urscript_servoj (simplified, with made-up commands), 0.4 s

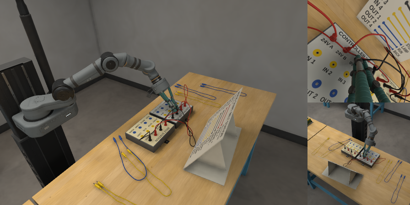R joints -54 -4 61 58 -60 55 -19, 590 546 77, 62 2 -78, 78 0 62, 14. Torso joints 764. Base. Camera 1137 -337 832, -52 64 -56, 80 60 -5
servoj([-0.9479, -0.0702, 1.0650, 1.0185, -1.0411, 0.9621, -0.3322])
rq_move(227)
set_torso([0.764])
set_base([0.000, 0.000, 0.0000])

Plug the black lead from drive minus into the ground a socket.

servoj([-0.9443, -0.0685, 1.0869, 0.9915, -1.0123, 0.9686, -0.3641])
rq_move(255)
set_base([0.000, 0.000, -0.0001])
